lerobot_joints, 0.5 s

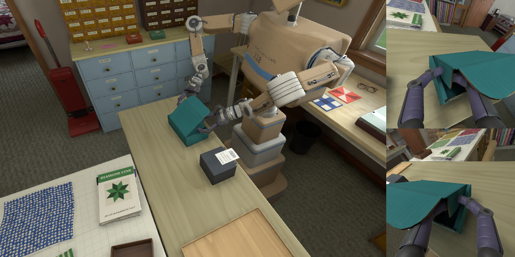R joints 89 33 -132 111 20 -39 -161, 500 -88 94, 72 53 -44, 45 -84 -29, 0, tips 0 3 144, 0 19 145. L joints 100 12 -146 116 16 -65 -131, 482 65 94, 81 -38 -45, -27 -92 29, 0, tips 0 -5 144, 0 -22 145. Torso joints 549. Base. Camera 810 714 781, -30 -65 -70, -91 41 0
{"right_j1.pos": 89.0, "right_j2.pos": 33.4, "right_j3.pos": -132.2, "right_j4.pos": 111.4, "right_j5.pos": 19.8, "right_j6.pos": -39.0, "right_j7.pos": -161.1, "right_grip.pos": 0, "right_thumb_x.pos": 0.0, "right_thumb_y.pos": 2.9, "right_thumb_z.pos": 143.8, "right_index_x.pos": 0.0, "right_index_y.pos": 19.5, "right_index_z.pos": 144.6, "left_j1.pos": 99.8, "left_j2.pos": 12.1, "left_j3.pos": -146.1, "left_j4.pos": 115.9, "left_j5.pos": 16.0, "left_j6.pos": -64.9, "left_j7.pos": -131.0, "left_grip.pos": 0, "left_thumb_x.pos": 0.0, "left_thumb_y.pos": -4.6, "left_thumb_z.pos": 143.6, "left_index_x.pos": 0.0, "left_index_y.pos": -21.5, "left_index_z.pos": 145.2, "t1.pos": 548.6, "forward.pos": 0.0, "left.pos": 0.0, "turn_left.pos": 0.0}

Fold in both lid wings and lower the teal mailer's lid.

{"right_j1.pos": 88.8, "right_j2.pos": 33.2, "right_j3.pos": -132.3, "right_j4.pos": 110.9, "right_j5.pos": 19.8, "right_j6.pos": -38.0, "right_j7.pos": -161.0, "right_grip.pos": 30, "right_thumb_x.pos": 0.0, "right_thumb_y.pos": -26.6, "right_thumb_z.pos": 145.5, "right_index_x.pos": 0.0, "right_index_y.pos": 41.6, "right_index_z.pos": 146.1, "left_j1.pos": 100.0, "left_j2.pos": 12.0, "left_j3.pos": -146.4, "left_j4.pos": 115.8, "left_j5.pos": 16.7, "left_j6.pos": -64.1, "left_j7.pos": -131.1, "left_grip.pos": 0, "left_thumb_x.pos": 0.0, "left_thumb_y.pos": -16.1, "left_thumb_z.pos": 136.4, "left_index_x.pos": 0.0, "left_index_y.pos": -1.0, "left_index_z.pos": 138.3, "t1.pos": 548.5, "forward.pos": 0.0, "left.pos": 0.0, "turn_left.pos": 0.0}
